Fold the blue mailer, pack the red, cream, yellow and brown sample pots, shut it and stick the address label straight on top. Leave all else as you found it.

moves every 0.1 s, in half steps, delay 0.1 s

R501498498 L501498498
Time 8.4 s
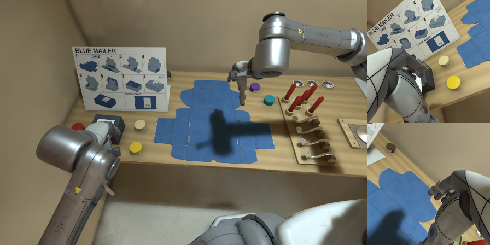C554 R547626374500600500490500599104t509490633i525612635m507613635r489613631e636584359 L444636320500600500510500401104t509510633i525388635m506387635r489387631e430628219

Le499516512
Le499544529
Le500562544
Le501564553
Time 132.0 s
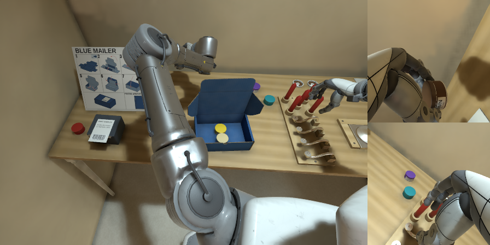C554 R627639370490599507489491599048t513519634i525583635m507583635r488583632e693558281 L496649448432573507491501400045t513481634i525420636m507420635r489426631e474572358

L531416423498494500500t500486498e485442476
L521414421498486501500t500486498e495444478
L513414421498476501500t500487498e501448480
L508412422498472500500t500487498e507450481
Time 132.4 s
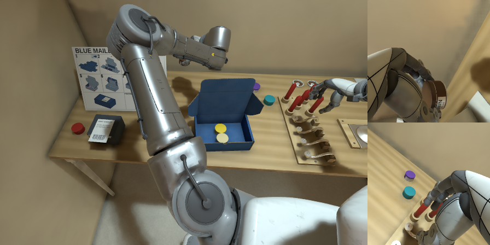C554 R627640370490599507489491599048t513519634i525583635m507583635r488583632e694558281 L501631431432573501500501400044t514480634i525420636m507420635r489426631e470560352

L506412421498470500500t499488498e509450480
L506412421498470501500t499488498
L505430437498476501500t499488498
L503464470t499488498
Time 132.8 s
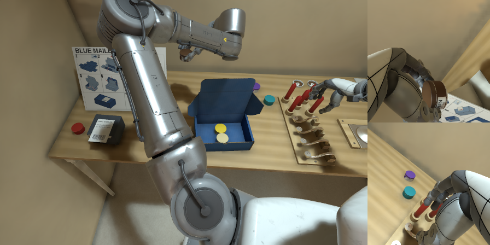C554 R627639369490599507489491599048t513519634i525583635m507583635r488583632e693558281 L503613414434574488520501402044t513481634i525420636m507420635r489426631e470550347

Lt499488498
L500500500498498501500t499488498
L499498498498498501500t499488498
L499496496t499488498
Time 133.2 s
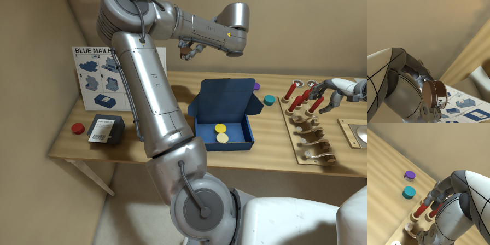C554 R627640370490599507489491599048t513519634i525583635m507583635r488583632e693558281 L502613415433573486521500402044t513481634i525420636m507420635r489426631e470549347

Lt499488498
Lt499488498 B497497504
Lt499488498 B489488515
Lt499488498 B479476529
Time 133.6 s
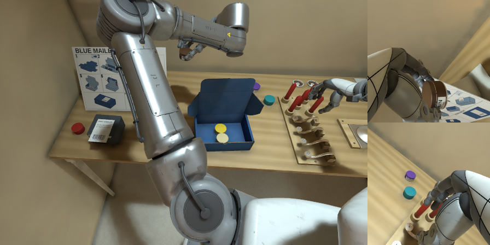C554 R625640369490599507487492599048t513519634i525583635m507583635r488583632e694558281 L500614412433573484523499403044t513481634i525420636m507420635r489426631e470549343

Lt499488498 B471467540
Lt499488498 B466462546
Lt499488498 B467463545
Lt499488498 B472468539
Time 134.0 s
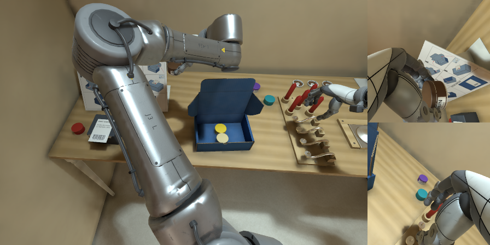C554 R619639358489599506474491596048t513519634i525583635m507583635r488583632e698558281 L489612384436573476535500406045t513481634i525420636m507420635r489426631e467549313

Lt498488498 B481478527
Lt498488498 B491491512
Lt498488498
Lt498488498
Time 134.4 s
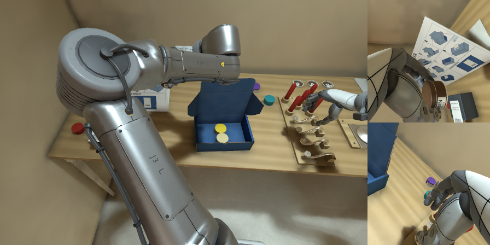C554 R616640356488599505470492595048t513519634i525583635m507583635r488583632e699559282 L486613376437573473540500408045t513481634i525420636m507420635r489426631e468550303

Lt498488498
Lt498488498
Lt498488498
Lt498488498
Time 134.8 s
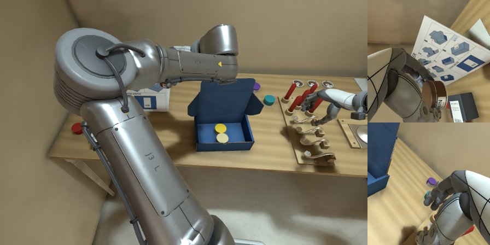C554 R616639356488599505470491595048t513519634i525583635m507583635r488583632e699558282 L486612375437573473540500408045t513481634i525420636m507420635r489426631e467549303

Lt498488498
Lt498488498
Lt498488498
L504502491500502500500t498488498
